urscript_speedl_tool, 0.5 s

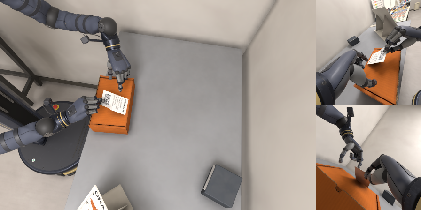R -207 791 371, 78 50 38, 45 -87 22, 0, tips 16 42 123, 17 52 125, 6 45 63, -10 42 56, -22 42 51. L -160 796 463, -15 92 -36, -58 21 79, 47, tips 15 -4 124, 15 -89 126, 6 -44 74, -10 -40 66, -22 -39 59. Base. Camera 1732, 2 91 41, 100 -2 0

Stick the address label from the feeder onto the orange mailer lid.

speedl(in_tool([0.014, -0.069, 0.012, 0.00, 0.00, 0.00]), a=5) # right
rq_move(254) # right
set_thumb([0.000, 0.000, 0.000]) # right
set_index([0.000, 0.000, 0.000]) # right
set_middle([0.000, 0.000, 0.000]) # right
set_ring([0.000, 0.000, 0.000]) # right
set_little([0.000, 0.000, 0.000]) # right
speedl(in_tool([0.050, -0.130, 0.031, 0.03, -0.18, 0.68]), a=5) # left
rq_move(131) # left
set_thumb([0.000, 0.000, 0.000]) # left
set_index([0.000, 0.000, 0.000]) # left
set_middle([0.000, 0.000, 0.000]) # left
set_ring([0.000, 0.000, 0.000]) # left
set_little([0.000, 0.000, 0.000]) # left
set_base([0.000, 0.000, 0.000])
